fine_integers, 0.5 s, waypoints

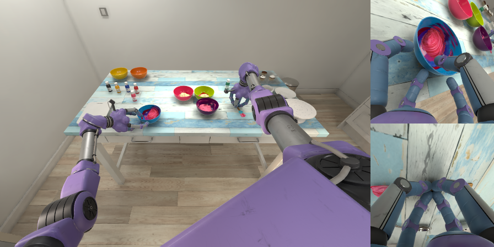R 641 -762 19, 10 -10 -99, 45 -88 13, 9, tips 0 -14 177, 13 -2 178, -2 14 179, -14 2 177. L 792 -111 54, 30 -81 -50, 17 -47 87, 24, tips 0 19 179, 61 0 181, 0 -25 179, -61 0 181. Camera 90 -39 671, 61 -34 -71, -48 -88 0
64097,-76234,1894,29326,7166,1102,857,0,-1434,17745,1263,-232,17783,-162,1383,17854,-1355,200,17738,79234,-11137,5438,20699,3625,2115,2418,0,1888,17912,6106,0,18089,0,-2490,17909,-6106,0,18089

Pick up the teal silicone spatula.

64279,-75887,4193,29330,7197,1086,0,0,-843,17449,335,37,17277,-48,193,17170,-525,14,17236,79261,-11165,5405,20704,3628,2114,1874,0,1312,17915,5509,0,18091,0,-2481,17912,-5509,0,18091
